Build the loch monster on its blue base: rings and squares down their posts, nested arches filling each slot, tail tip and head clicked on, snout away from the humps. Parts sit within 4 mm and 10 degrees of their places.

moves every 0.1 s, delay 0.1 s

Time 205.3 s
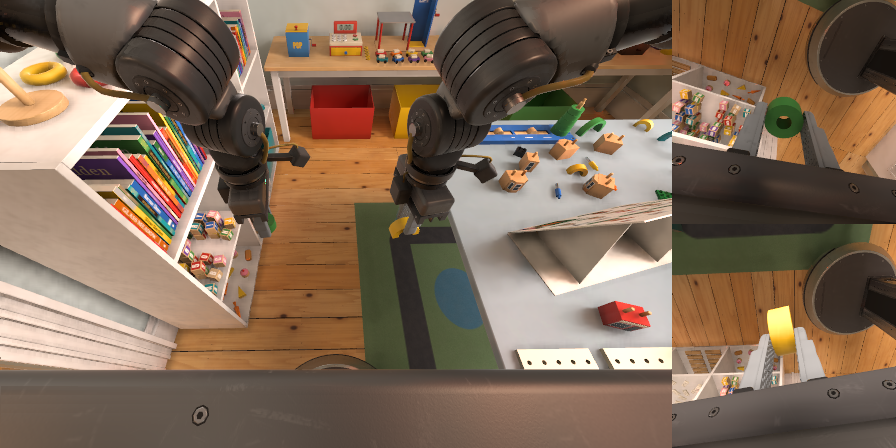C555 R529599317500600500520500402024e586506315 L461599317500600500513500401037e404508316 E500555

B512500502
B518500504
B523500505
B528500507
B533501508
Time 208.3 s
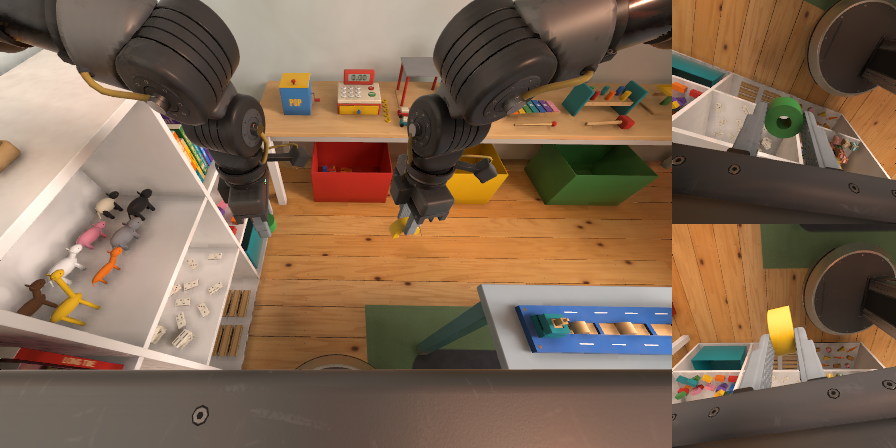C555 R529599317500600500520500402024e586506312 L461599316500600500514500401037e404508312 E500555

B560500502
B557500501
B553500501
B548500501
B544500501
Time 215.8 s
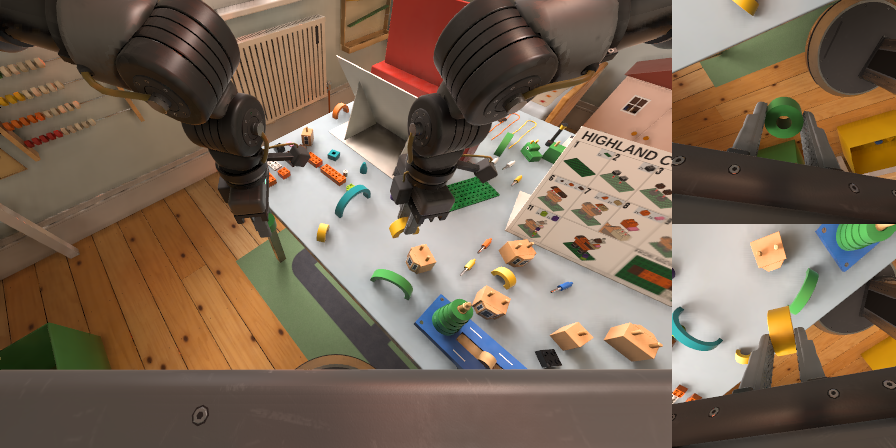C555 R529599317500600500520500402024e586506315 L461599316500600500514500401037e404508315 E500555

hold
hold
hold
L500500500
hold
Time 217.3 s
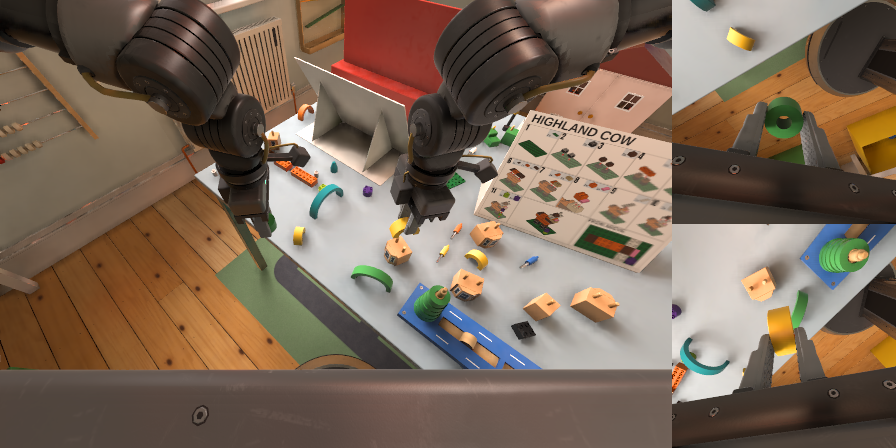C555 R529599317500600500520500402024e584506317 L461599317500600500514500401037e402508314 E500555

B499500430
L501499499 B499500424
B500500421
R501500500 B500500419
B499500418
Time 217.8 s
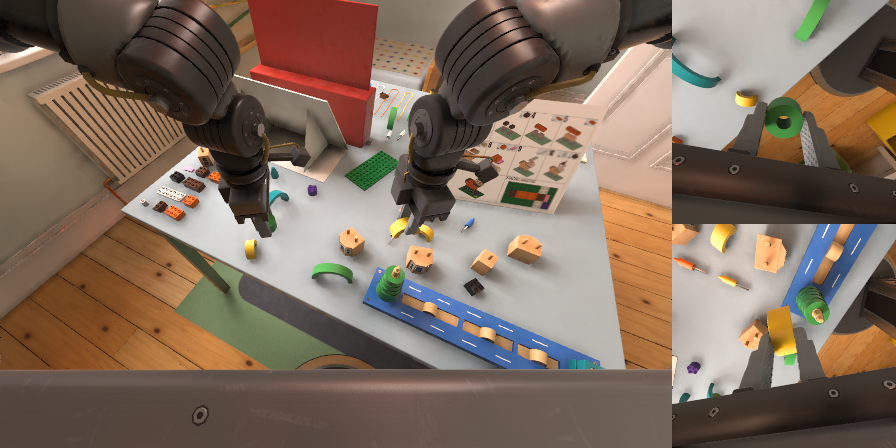C555 R529599317500600500520500402024e586506315 L462599317500600500514500401037e404508316 E500555

L500500500 B499500418
B499500419
B499500422
B499500425
B500500431
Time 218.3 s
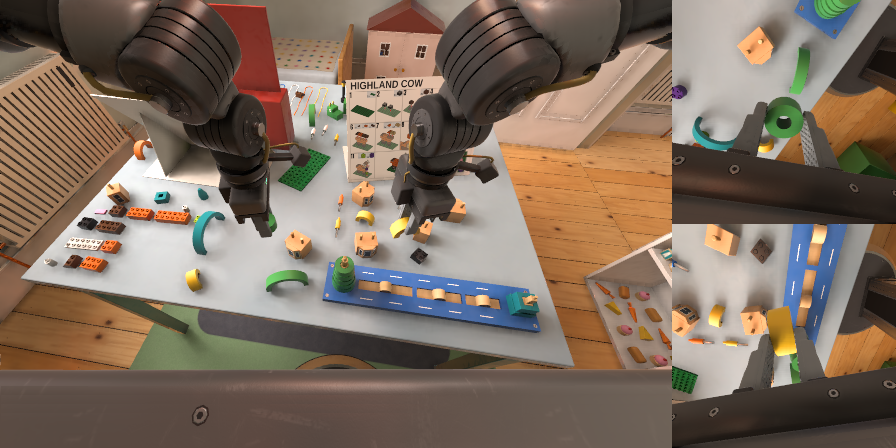C555 R529599317500600500520500402024e586506315 L462599317500600500514500401037e404508316 E500555

B500500437
B500500443
B499500452
B499500461
B500500470
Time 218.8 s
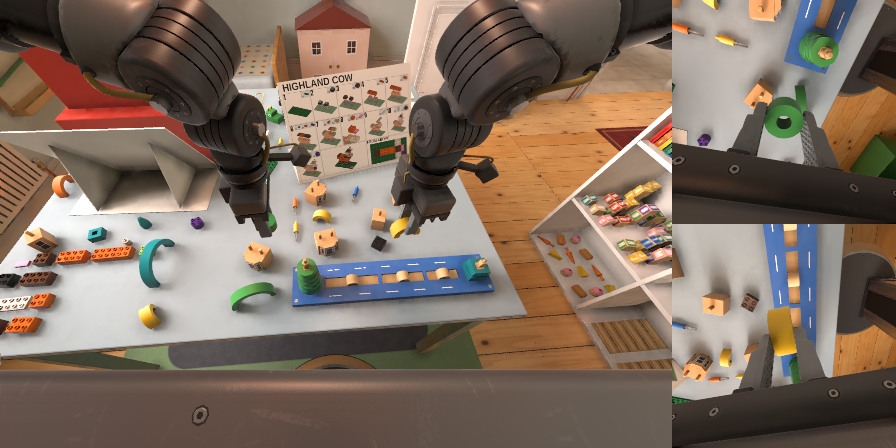C555 R529599317500600500520500402024e585506316 L462599317500600500514500401037e403508314 E500555

L498500499 B500500480
R498500501 B500500490
hold
hold
hold
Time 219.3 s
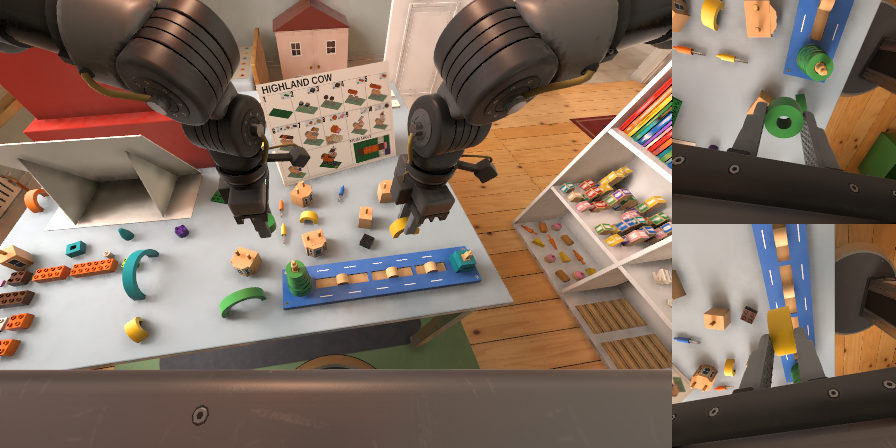C555 R529599317500600500521500402024e586506315 L461599316500600500513500401037e404508316 E500555

hold
L509506492500503500500
L518513484500507500500
L525521477500511500500
L527525476501513500500
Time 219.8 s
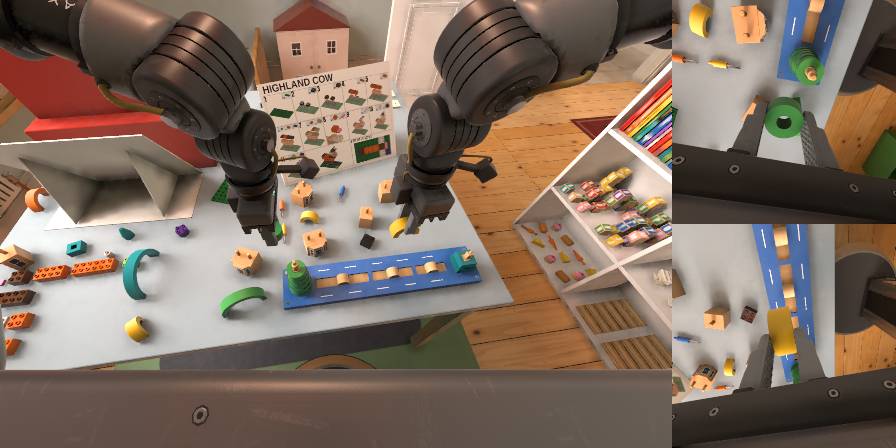C555 R529599317500600500520500402024e586506315 L466603312500600500507500400037e408509317 E500555

L521526481500509500500
L513524488
L505514495
hold
hold
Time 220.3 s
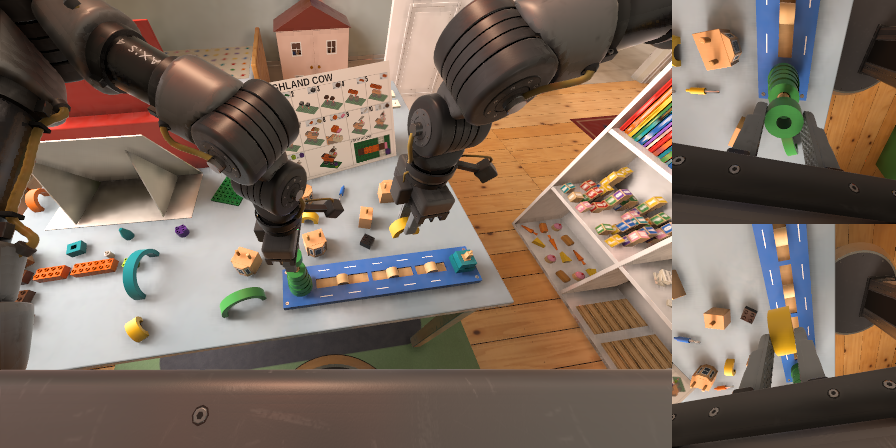C555 R529599317500600500520500402024e586506315 L473613306500600500497500400037e422517323 E500555

hold
L500500500
L500506500
L499515501501500500500
L499519501
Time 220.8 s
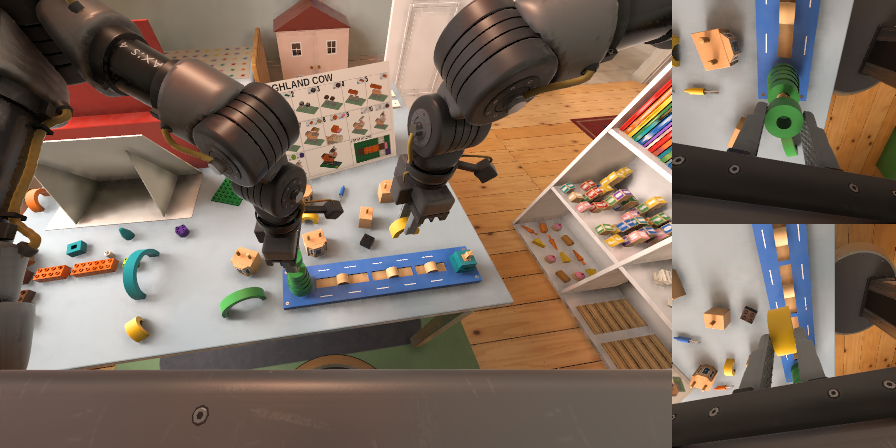C555 R529599317500600500520500402024e586506315 L473615306500600500497500400037e422518323 E500555

L499518500
L500515499
L500514499e503510503
L499511500e502507502
L499505500
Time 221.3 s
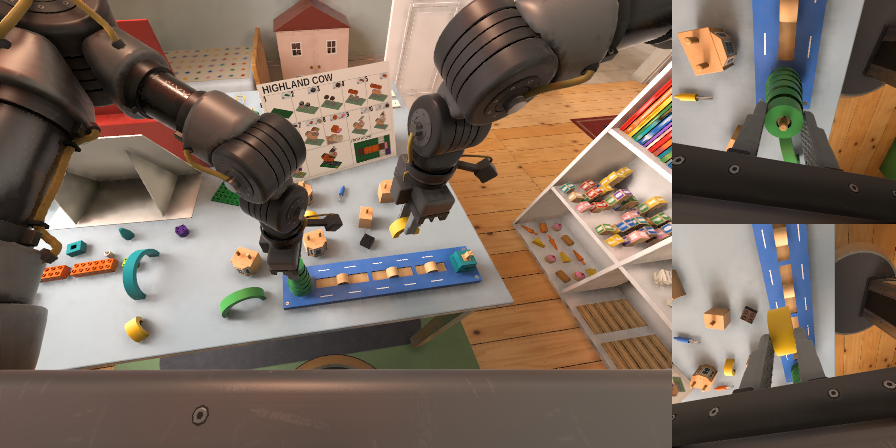C555 R529599317500600500520500402024e586506315 L473622306500600501497501400037e423526326 E500555

hold
hold
hold
L499502500500500500516
hold
hold
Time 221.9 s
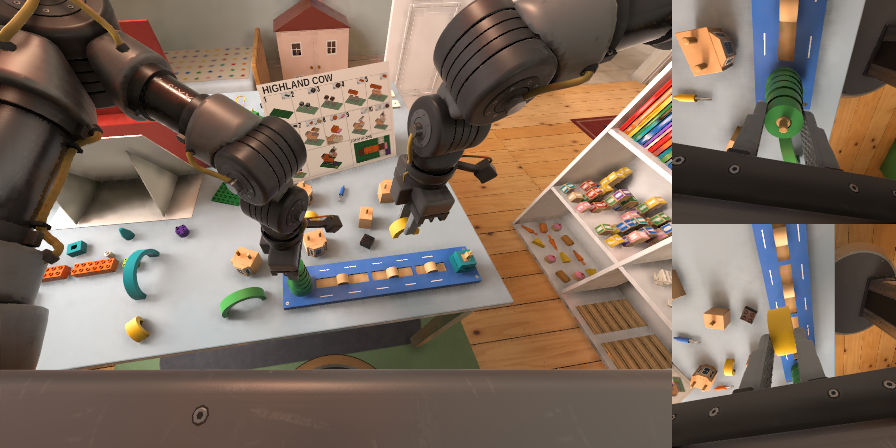C555 R529599317500600500520500402024e586507316 L473624306500600501497501400039e424526326 E500555

hold
hold
hold
L500490500
L498473500
L486464502500492500500
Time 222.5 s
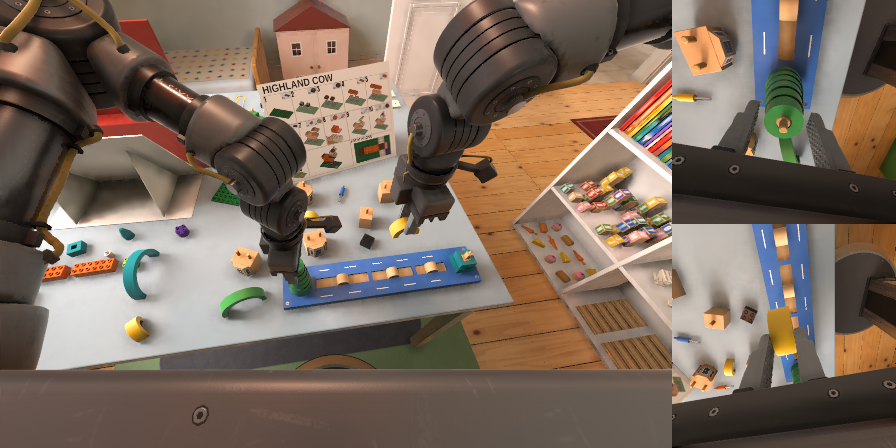C555 R529599317500600500520500402024e586506315 L473623306500600501497501400053e423526326 E500555

L468469505500478500500
L450482509500466500500
L439496511499460500500e433497480
L435505512499457500500e430506477
L434508511500457500500e431510472
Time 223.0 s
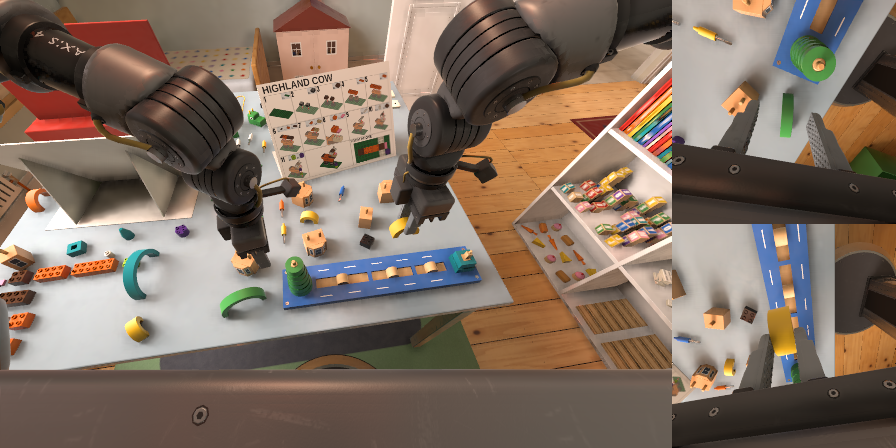C555 R529599317500600500520500402024e586506315 L455611309500600501537501407053e401516318 E500555

L435508511500457500500e435513467
L434508511500457501500e439514463
L434507511500457501500e443515459
L434507512500457500500e448515456
L434508511500457500500
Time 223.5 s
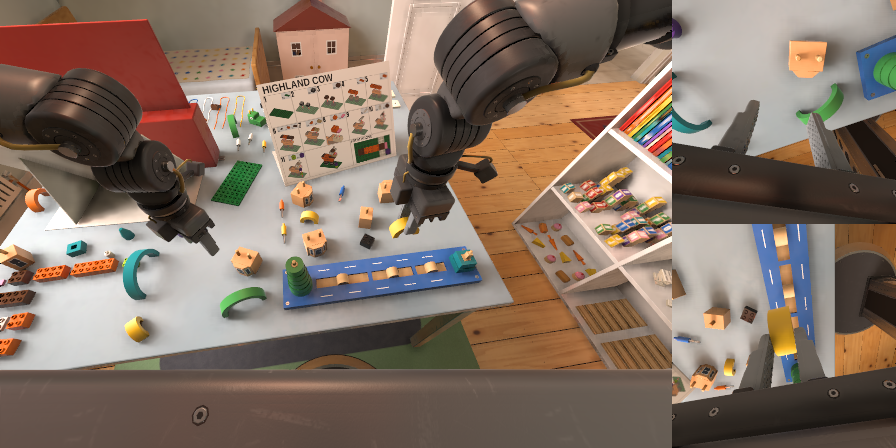C555 R529599317500600500520500402024e586506315 L422615315500600500591500459053e368523300 E500555

L435508511500457501500
L434508512500456501500
L435507513501457501500
L435507512501457501500e481511469
L434507512500457501500
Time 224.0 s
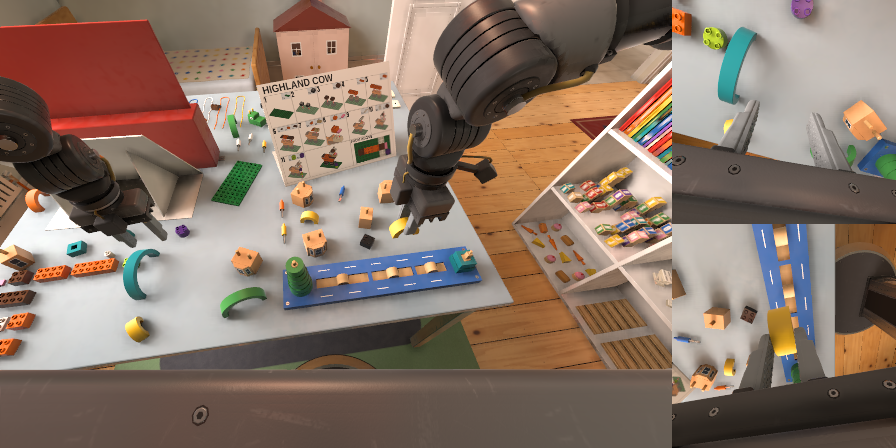C555 R529599317500600500520500402024e586507315 L391619320501600499596499527053e348532279 E500555

L434507513500457501500
L435507513500457501500
L434508513500456501500
L434507513500457501500
L435507513501457502500e503503508
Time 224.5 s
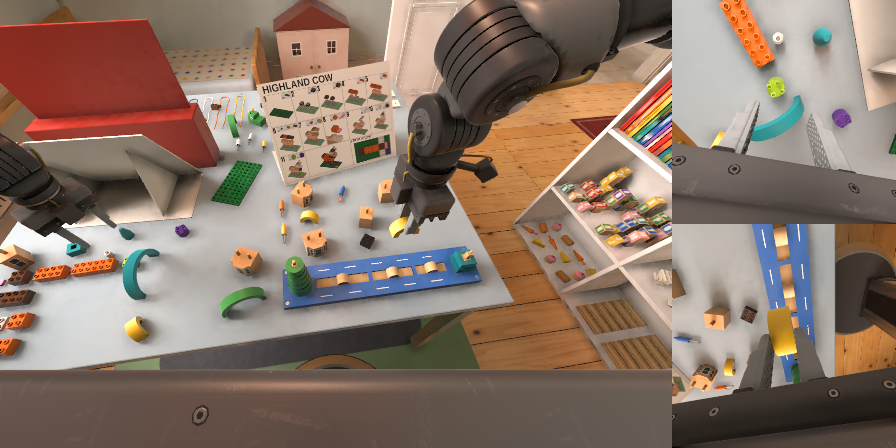C555 R529599317500600500520500402024e586506315 L355623326501600499543500590053e343537270 E500555

L435507514501457502500
L437511514500458502500
L442519513500460501500
L456527511501469501500
L474533508501484501500
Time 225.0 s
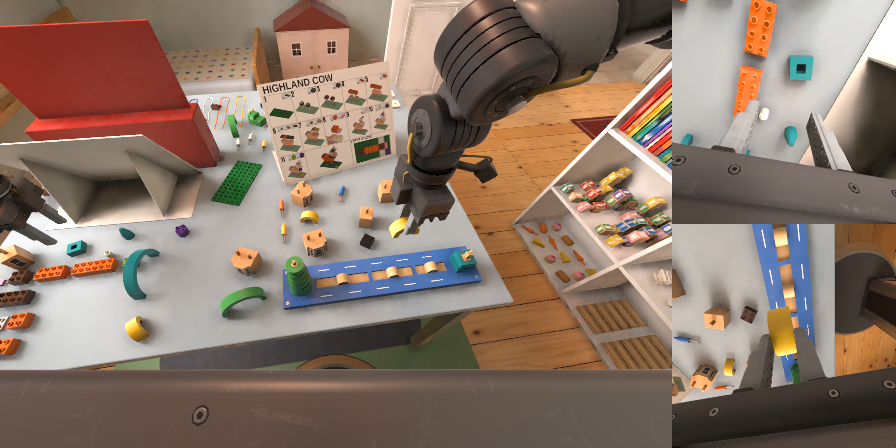C555 R529599317500600500520500402024e586506315 L322629331501600499470501595053e347542279 E500555

L491527505
L499514503
hold
hold
L501500502
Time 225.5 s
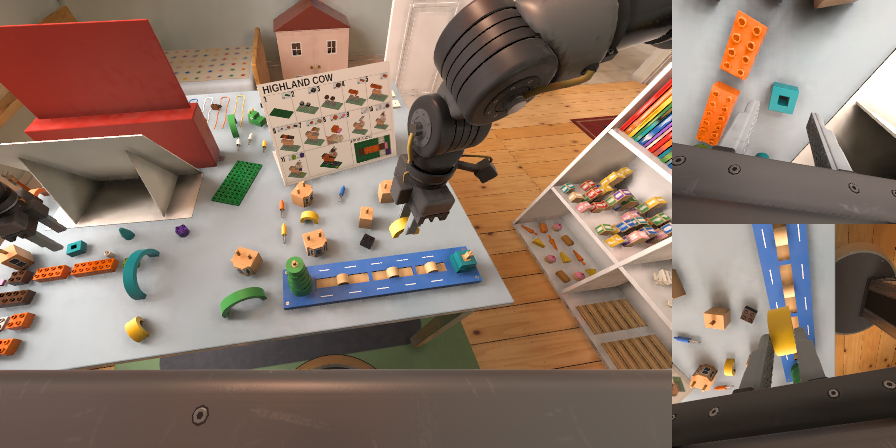C555 R529599317500600500520500402024e586506315 L316640333501600500457500590053e351550286 E500555

hold
L500500500
L500501499
L500513500500500501500
L501527500
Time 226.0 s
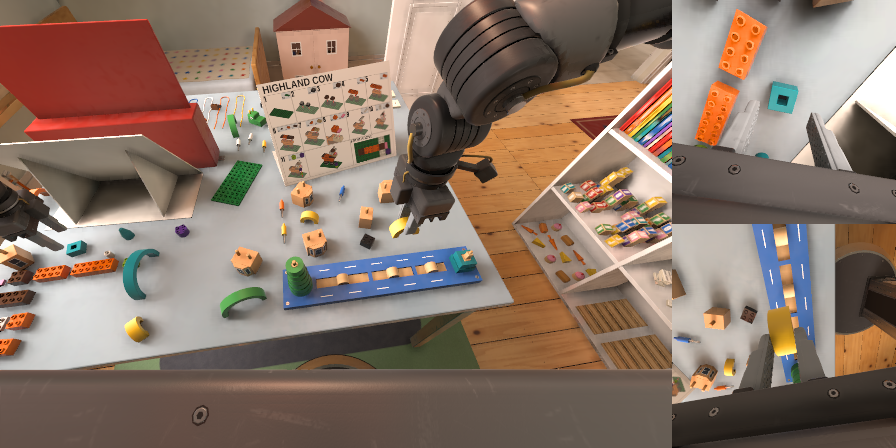C555 R529599317500600500520500402024e586506315 L316640333500600500457500590053e351550286 E500555

L501534500
L501532500
L500519500
L501507500
hold
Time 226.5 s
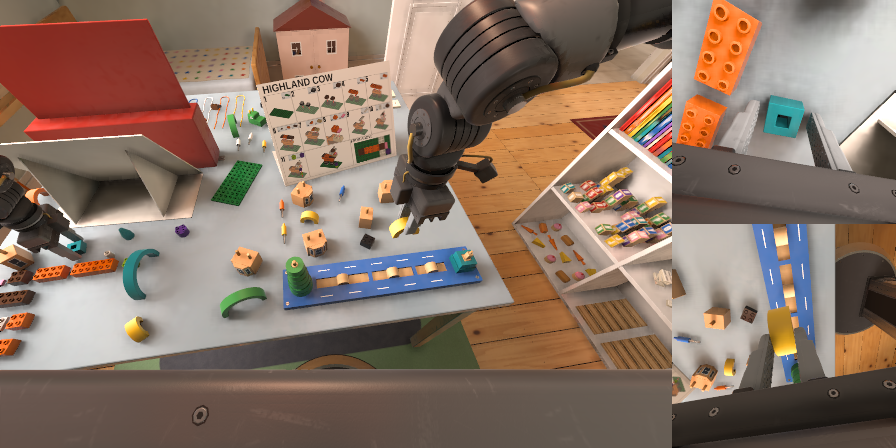C555 R529599317500600500520500402024e586506315 L316653333500600500457500590053e354559289 E500555

hold
hold
L499500500500500500460
L500499500500500500460
L500499500500500500460
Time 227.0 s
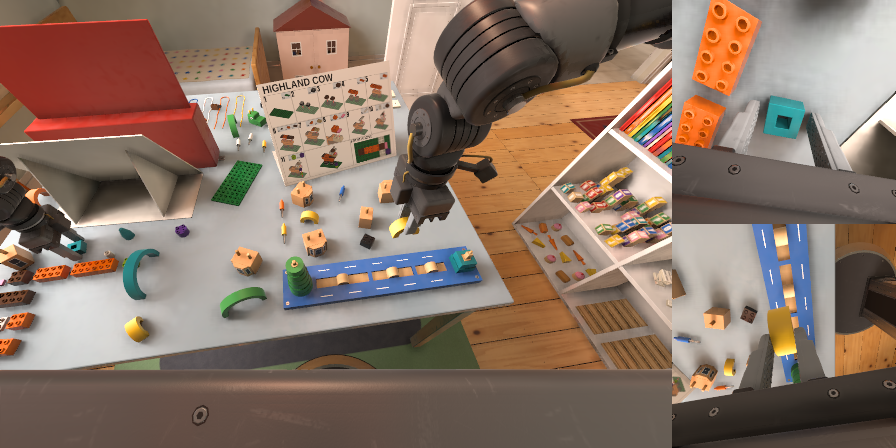C555 R529599317500600500520500402024e586506315 L316653333500600500457500590053e354559289 E500555

L500499500500500500460
L500500500500500500464
hold
L500491500
L500475500
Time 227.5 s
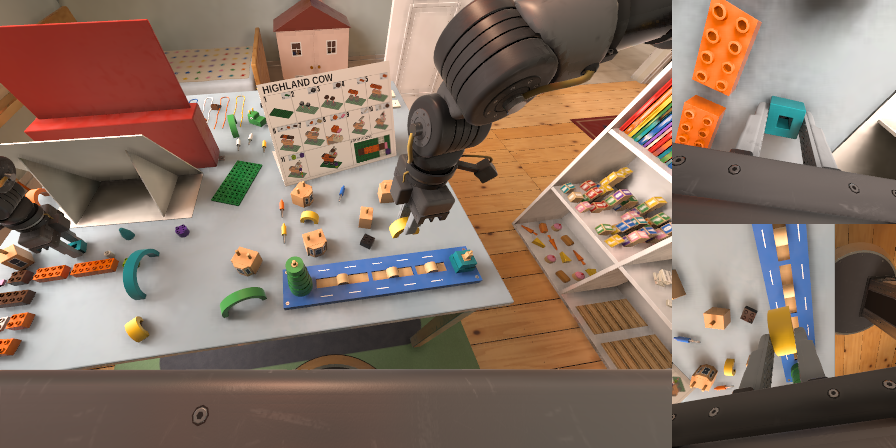C555 R529599317500600500520500402024e586506315 L316653333500600500457500590033e354559289 E500555

L501457500
L504445499
L515444497499504500500
L532454495499512500500
L548466494499520500500
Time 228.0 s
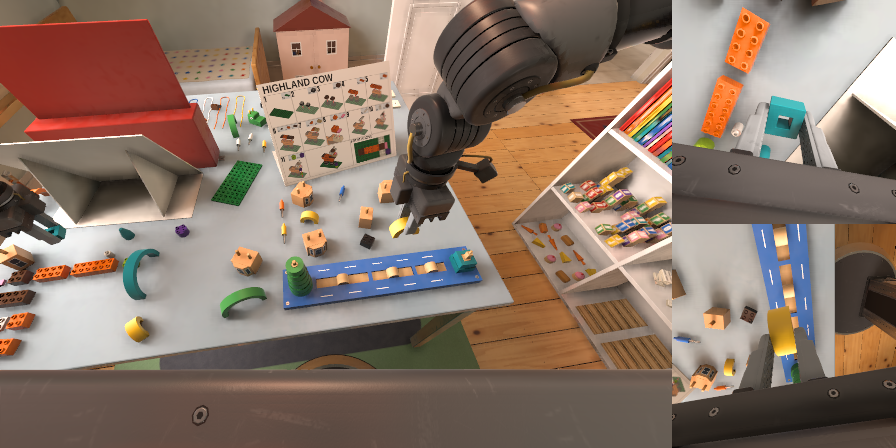C555 R529599317500600500520500402024e586506315 L318633333499600500458499591033e349545283 E500555

L558478493500524499500e489485476
L562486493500525499500e493489483
L565488492499525499500e497491491
L565488492499525499500e501488498
L563488492499525499500e504486504
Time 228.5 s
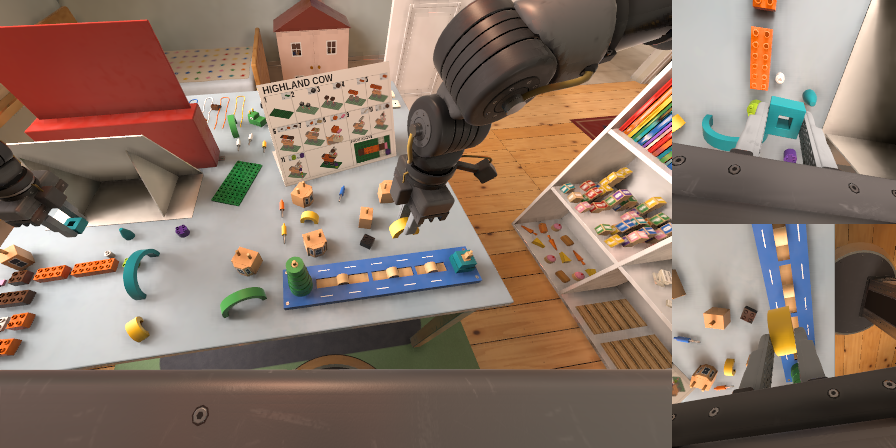C555 R529599317500600500520500402024e586507316 L343622330499600501492499600033e344538271 E500555

L564488492499525499500
L564488492499525499500
L565489492500526499500e514482520
L565489492499526499500e518477524
L565488492499525499500e522478528
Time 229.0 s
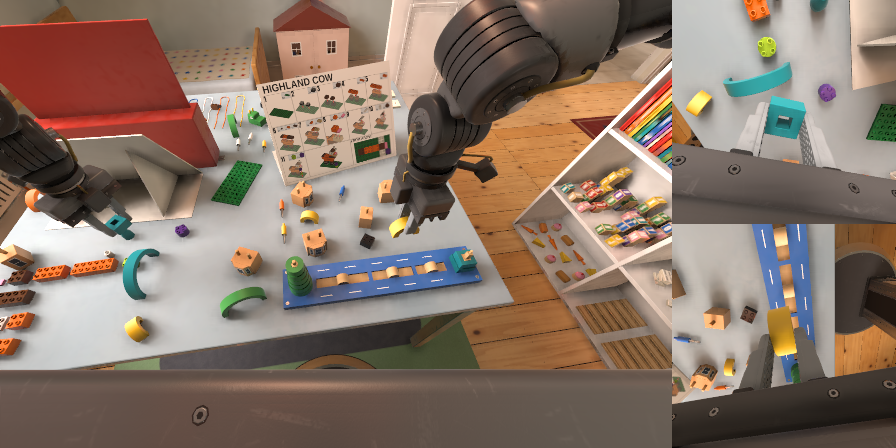C555 R529599317500600500520500402024e586506315 L378615326499600501540500592033e348530277 E500555

L564488492499524499500e525481530
L564488492499525499500e529481533
L564489492499525499500e534481535
L565489492499525499500e540481536
L565489491499525499500
